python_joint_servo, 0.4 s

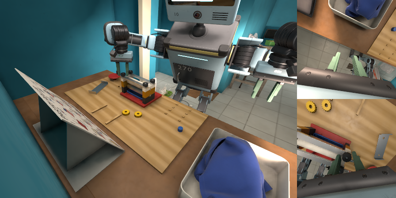R joints 142 64 -89 120 -76 100 29, 441 -302 149, 0 -1 -100, 47 -88 0, 35. L joints 147 71 -84 123 -69 108 -123, 399 333 196, 0 0 -100, 2 -100 0, 39. Torso joints 264. Base. Camera 999 197 470, -72 -42 -55, -52 85 2
right.servo_j([2.475, 1.119, -1.550, 2.094, -1.327, 1.750, 0.509])
right.gripper.move(0.035)
left.servo_j([2.571, 1.239, -1.470, 2.149, -1.204, 1.881, -2.150])
left.gripper.move(0.039)
torso.move(0.264)
base.move(0.000, 0.000, 0.000)

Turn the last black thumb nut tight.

right.servo_j([2.434, 1.121, -1.505, 2.101, -1.340, 1.761, -0.347])
left.servo_j([2.567, 1.241, -1.473, 2.152, -1.207, 1.877, -2.151])
torso.move(0.266)
